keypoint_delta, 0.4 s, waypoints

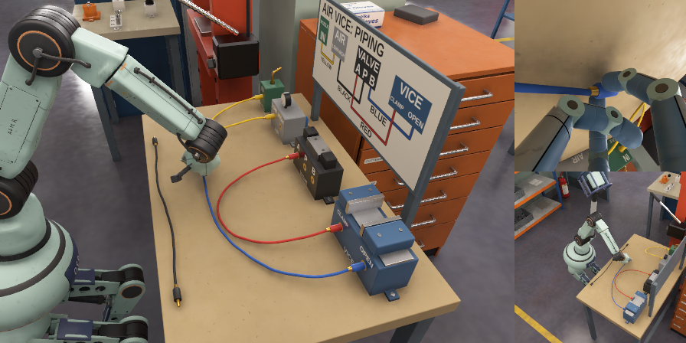R -157 690 837, -19 79 58, -24 -61 76, 21, tips 0 28 100, 13 3 143, -13 4 143. Base. Camera 711, 0 64 76, 100 -1 0

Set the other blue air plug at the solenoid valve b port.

R531450457549492516573511495t500500500i486498493m515497492 B500500500
